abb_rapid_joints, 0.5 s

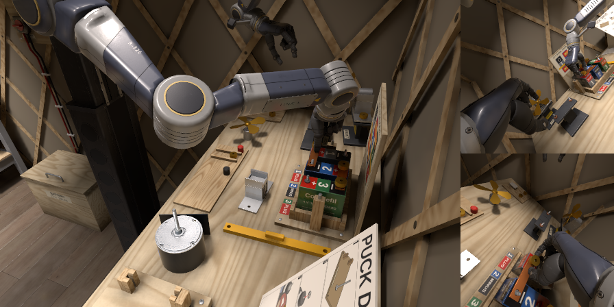R joints 7 60 -71 52 88 -65 -62, 520 65 133, -1 -1 -100, -9 100 -1, 15, tips 15 25 124, 15 68 126, 6 43 72, -10 40 64, -21 39 59. L joints 20 99 131 116 -59 -116 -164, 364 346 260, 48 -21 -85, -78 35 -52, 31, tips 15 -15 125, 15 -78 125, 6 -43 74, -10 -41 66, -22 -39 59. Torso joints 710. Base. Camera 579 -625 574, -34 75 -57, 92 38 -5
T_ROB_R: MoveAbsJ [6.8,60.2,-71.4,52.5,87.7,-65.2,-61.6], vmax, fine, tool0;
T_ROB_R: g_MoveTo 15.3;
T_ROB_R: Set_thumb [15.3,25.3,124.0];
T_ROB_R: Set_index [15.2,68.4,125.6];
T_ROB_R: Set_middle [6.1,42.8,72.3];
T_ROB_R: Set_ring [-9.7,39.8,64.4];
T_ROB_R: Set_little [-21.5,38.7,58.6];
T_ROB_L: MoveAbsJ [20.3,98.9,130.7,115.9,-59.1,-115.6,-163.9], vmax, fine, tool0;
T_ROB_L: g_MoveTo 30.6;
T_ROB_L: Set_thumb [15.2,-15.1,124.6];
T_ROB_L: Set_index [15.0,-78.2,125.5];
T_ROB_L: Set_middle [6.1,-43.3,74.2];
T_ROB_L: Set_ring [-9.8,-40.6,65.6];
T_ROB_L: Set_little [-21.6,-38.7,59.4];
Set_torso [710.4];
Set_base [0.0,0.0,0.0];

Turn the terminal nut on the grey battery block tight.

T_ROB_R: MoveAbsJ [1.3,62.8,-68.5,42.7,92.8,-73.2,-78.3], vmax, fine, tool0;
T_ROB_R: g_MoveTo 15.0;
T_ROB_R: Set_thumb [15.4,26.0,123.3];
T_ROB_R: Set_index [15.1,67.4,125.5];
T_ROB_R: Set_middle [6.0,43.3,73.6];
T_ROB_R: Set_ring [-9.7,39.8,65.8];
T_ROB_R: Set_little [-21.4,38.8,59.3];
T_ROB_L: g_MoveTo 30.3;
T_ROB_L: Set_thumb [15.1,-14.6,124.6];
T_ROB_L: Set_index [15.0,-78.0,125.5];
T_ROB_L: Set_middle [6.1,-43.8,73.6];
T_ROB_L: Set_ring [-9.9,-40.7,64.9];
T_ROB_L: Set_little [-21.3,-38.8,58.6];
Set_base [-0.1,-0.1,0.0];
